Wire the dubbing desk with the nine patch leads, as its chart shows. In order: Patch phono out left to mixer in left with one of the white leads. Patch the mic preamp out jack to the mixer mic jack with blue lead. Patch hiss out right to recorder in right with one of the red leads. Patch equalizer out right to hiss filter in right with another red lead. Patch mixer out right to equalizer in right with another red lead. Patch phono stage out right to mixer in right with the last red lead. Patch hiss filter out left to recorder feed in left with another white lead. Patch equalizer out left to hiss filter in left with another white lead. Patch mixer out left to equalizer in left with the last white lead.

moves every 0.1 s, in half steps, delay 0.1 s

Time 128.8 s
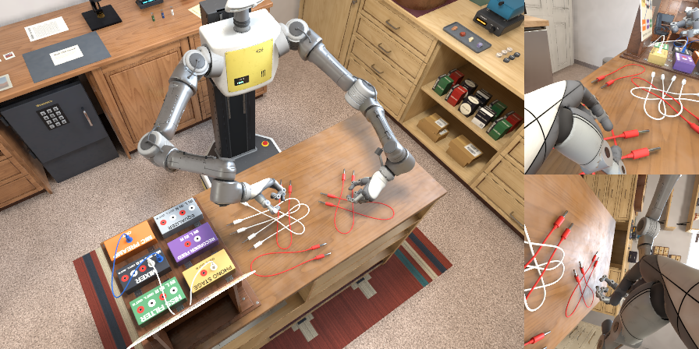C557 R523775400574556464544500590012t517531622i518571624m507547580r489543571e413761446 L592805430436574521531500595013t516469622i518429624m507453580r489457571e610768524

L469536508e526530545
L460544512e525538549
L459542511499498498500
L461544510
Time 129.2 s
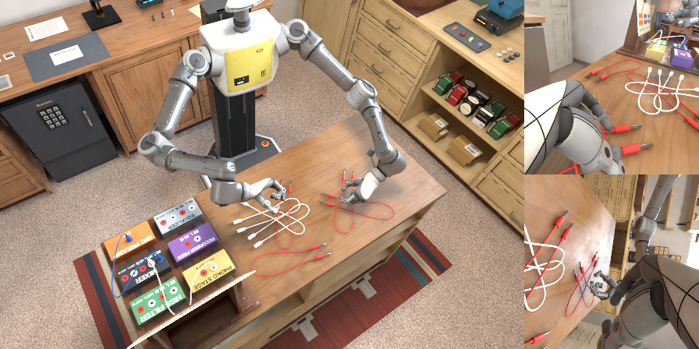C557 R523775400574556464544500590012t517531622i518571624m507547580r489543571e413761446 L584812433436574520530500595013t516469622i518429624m507453580r489457571e613774530

L468546510
L484534508
L497524505
L505520503
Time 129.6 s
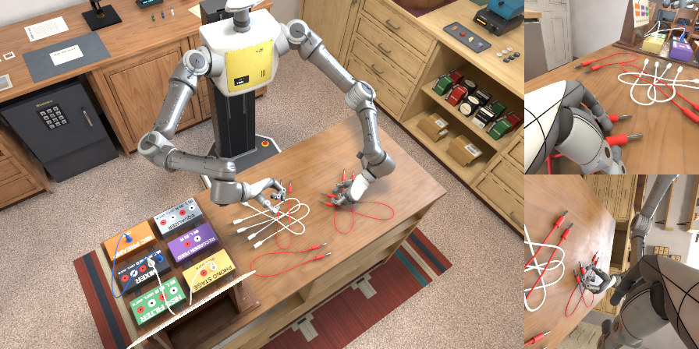C557 R523775400574556464544500590012t517531622i518571624m507547580r489543571e413761446 L579819435437575520530500595013t516469622i518429624m507453580r489457571e613779533

L504520501
L504516499
hold
hold
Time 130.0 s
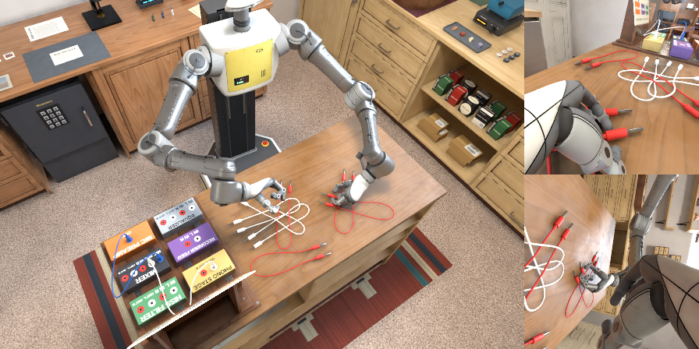C557 R523775400574556464544500590012t517531622i518571624m507547580r489543571e413761446 L579820436437575520530500595012t516469622i518429624m507453580r489457571e613780534

Lt500499500i500502500
Lt501496500i501505500
hold
Li500505500
